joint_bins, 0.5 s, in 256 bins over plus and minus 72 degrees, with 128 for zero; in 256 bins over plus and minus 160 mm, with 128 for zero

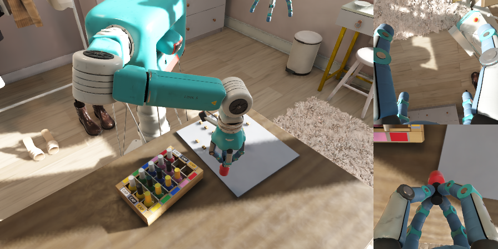R joints 98 86 -100 99 106 -75 9, 458 -433 121, 0 0 -100, 94 33 0, 10, tips 0 -11 123, 13 0 123, 0 13 123, -11 0 123. L joints 114 57 -83 87 -63 98 -35, 477 194 301, 0 0 -100, 0 -100 0, 126, tips 0 73 123, 73 0 123, 0 -73 123, -73 0 123. Torso joints 375. Base. Camera 518 -907 692, -25 69 -68, 94 33 -1

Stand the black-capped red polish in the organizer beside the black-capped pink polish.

127 164 132 175 121 126 141 0 128 128 128 128 128 128 128 128 128 128 128 128 128 128 128 128 128 128 128 255 128 128 128 128 128 128 128 128 128 128 128 128 128 128 128 128
